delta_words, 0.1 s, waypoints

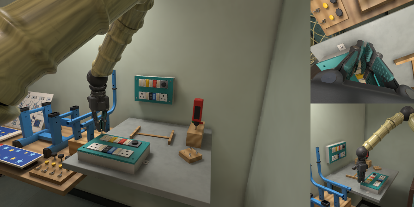R -253 308 730, 0 100 0, 83 0 56, 8. Base. Camera 394, 1 25 97, 100 -3 0

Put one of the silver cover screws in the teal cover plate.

R down 8 tipaway 0 close 2 B500500500
